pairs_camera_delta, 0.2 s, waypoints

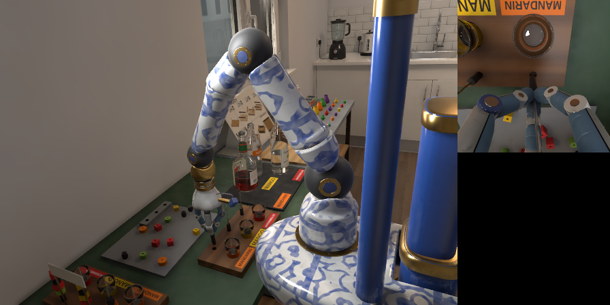R -54 234 1020, 9 91 40, -85 28 -45, 0, tips 0 -8 146, 7 5 147, -6 3 146. Base. Camera 707, -9 -92 -39

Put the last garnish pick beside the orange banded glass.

position x=+1 y=+4 z=+3 rotation rx=-1.9 ry=-0.1 rz=+0.7 grip=+1 thumb thumb_x=+0 thumb_y=+4 thumb_z=-2 index index_x=-6 index_y=-5 index_z=-4 middle middle_x=+3 middle_y=-2 middle_z=-2 | base forward=+0 left=+0 turn_left=+0.0
